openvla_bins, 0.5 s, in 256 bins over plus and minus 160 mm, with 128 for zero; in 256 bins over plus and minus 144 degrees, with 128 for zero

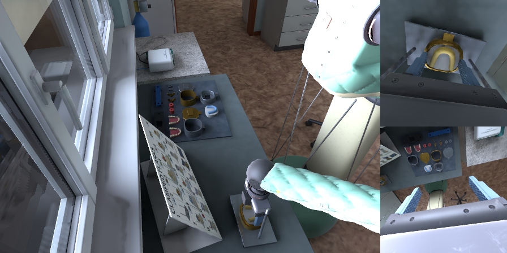R -24 -616 1035, 4 72 69, -16 -68 72, 110. L 212 284 882, 5 72 69, 13 68 -72, 71. Camera 882, -4 -72 -69

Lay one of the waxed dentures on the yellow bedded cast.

128 128 128 128 128 128 255 115 120 117 128 128 128 165
